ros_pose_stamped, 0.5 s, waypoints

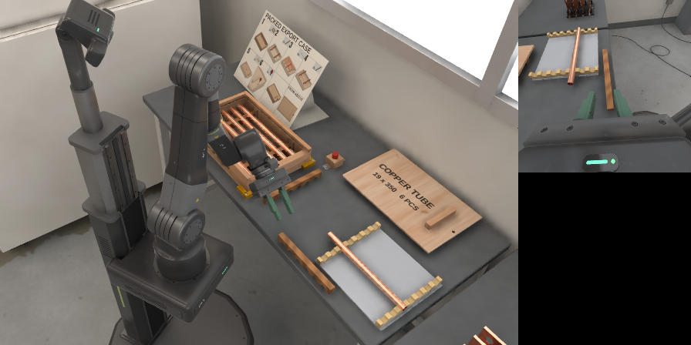R 286 210 110, 70 -34 -63, -44 -90 0, 34. Base. Camera 648 -683 1225, -32 63 -70, 88 47 3
pose: {position: {x: 0.2863, y: 0.2096, z: 0.1098}, orientation: {x: 0.880, y: -0.206, z: 0.418, w: 0.095}}
gripper: {position: 0.0336}
base: {forward: 0.0000, left: 0.0000, turn_left: 0.000}

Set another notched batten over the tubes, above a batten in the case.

pose: {position: {x: 0.2861, y: 0.2093, z: 0.1100}, orientation: {x: 0.880, y: -0.206, z: 0.418, w: 0.095}}
base: {forward: 0.0884, left: -0.0518, turn_left: -0.004}
